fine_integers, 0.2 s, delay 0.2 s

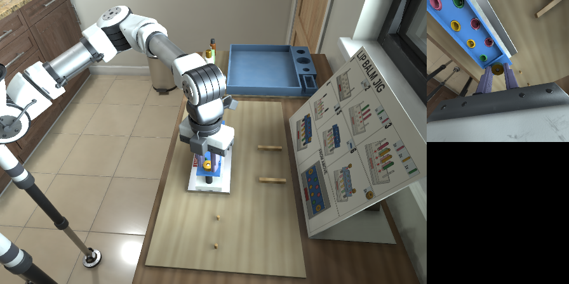R 661 -264 104, 0 0 -100, 63 -78 -1, 25. Camera 509 -675 612, 27 66 -70, 92 -40 -3
66118,-26422,10441,-29578,-10439,16,2494

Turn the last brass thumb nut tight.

66183,-26454,10438,-31251,3132,-10,1905
